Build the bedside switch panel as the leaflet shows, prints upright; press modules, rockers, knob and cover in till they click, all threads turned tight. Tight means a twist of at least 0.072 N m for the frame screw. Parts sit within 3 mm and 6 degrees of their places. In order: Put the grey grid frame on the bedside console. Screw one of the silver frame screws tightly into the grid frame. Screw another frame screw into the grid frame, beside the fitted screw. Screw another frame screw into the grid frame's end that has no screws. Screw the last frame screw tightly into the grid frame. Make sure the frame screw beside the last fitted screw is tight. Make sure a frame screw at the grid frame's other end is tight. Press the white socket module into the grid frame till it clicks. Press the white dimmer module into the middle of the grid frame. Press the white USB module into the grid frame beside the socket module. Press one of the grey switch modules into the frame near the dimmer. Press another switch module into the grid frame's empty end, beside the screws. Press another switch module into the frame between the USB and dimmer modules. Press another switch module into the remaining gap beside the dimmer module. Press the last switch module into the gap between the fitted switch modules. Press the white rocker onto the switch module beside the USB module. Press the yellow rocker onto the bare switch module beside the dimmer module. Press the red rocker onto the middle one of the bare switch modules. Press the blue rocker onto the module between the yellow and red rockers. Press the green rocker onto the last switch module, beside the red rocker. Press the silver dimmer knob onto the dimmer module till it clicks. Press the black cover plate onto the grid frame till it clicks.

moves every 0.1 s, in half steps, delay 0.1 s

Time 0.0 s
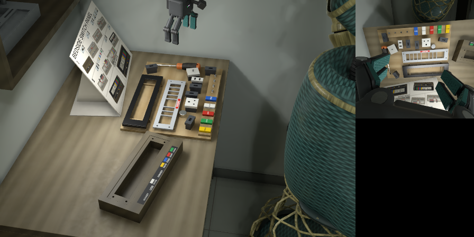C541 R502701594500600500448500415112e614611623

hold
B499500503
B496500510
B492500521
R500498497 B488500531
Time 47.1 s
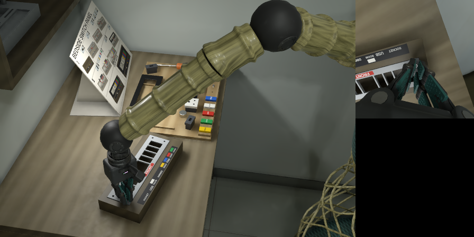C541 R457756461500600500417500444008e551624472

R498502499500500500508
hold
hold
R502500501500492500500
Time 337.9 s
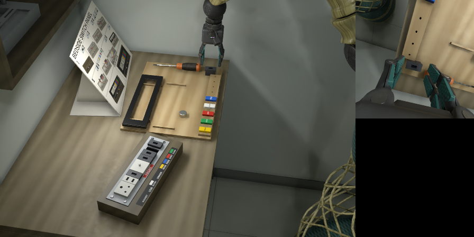C541 R534750629500600500401500517059e575586586

R502512501500498500500
hold
hold
hold
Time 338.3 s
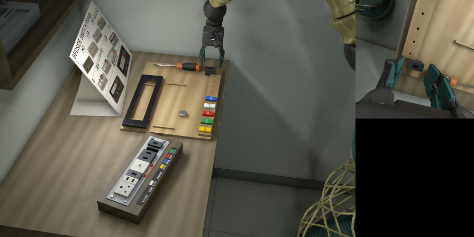C541 R535752630500600500401500516059e574588588

hold
hold
hold
R498506499
R498516499501498498500
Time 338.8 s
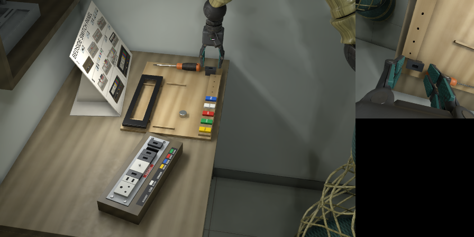C541 R535752630500600500401500516059e573589588

R498520499
R498518499500498500500
R501514498
R503510500
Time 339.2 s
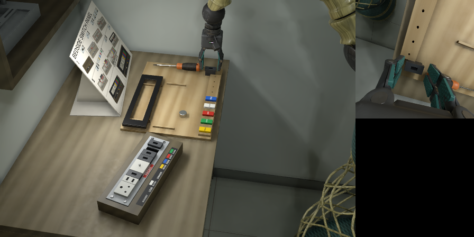C541 R534756630501600500401501515059e571591589

R501506498
R501504498
hold
hold
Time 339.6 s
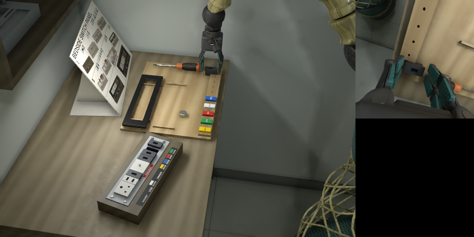C541 R534758630501600500401501515059e570592590

hold
R500498500501500498460
R500498500500500500460
R500500497500500500460
